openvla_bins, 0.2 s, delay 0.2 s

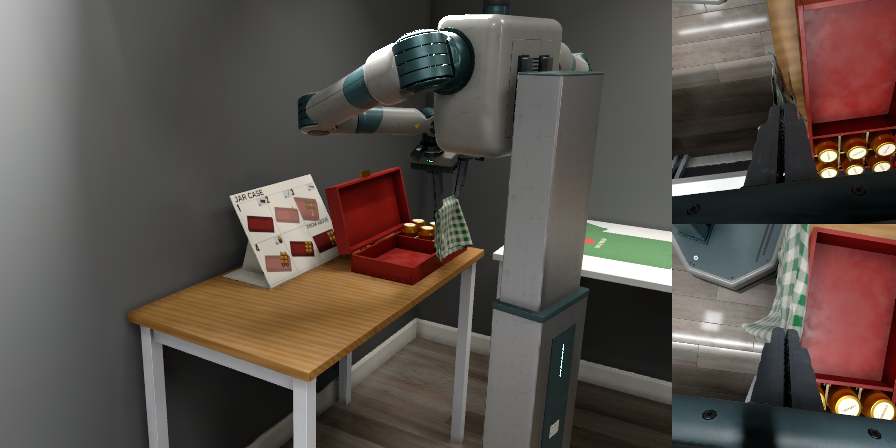R 380 -93 2054, -17 99 2, -84 -16 52, 2. L 303 -61 1937, 15 86 49, -84 -15 52, 3. Base. Camera 700, 1 -96 -26

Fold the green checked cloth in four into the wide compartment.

128 128 128 128 128 128 0 128 128 128 128 128 128 3 128 128 128
